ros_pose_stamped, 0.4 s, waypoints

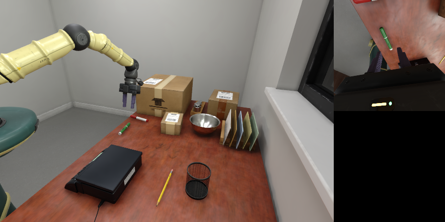R 596 208 139, -21 -20 -96, 67 -75 1, 42. Camera 393 -693 527, 40 81 -42, 90 -44 2
pose: {position: {x: 0.5959, y: 0.2078, z: 0.1388}, orientation: {x: 0.925, y: 0.351, z: -0.135, w: 0.059}}
gripper: {position: 0.0423}

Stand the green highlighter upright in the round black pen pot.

pose: {position: {x: 0.5938, y: 0.2373, z: 0.0564}, orientation: {x: 0.895, y: 0.413, z: -0.155, w: 0.072}}
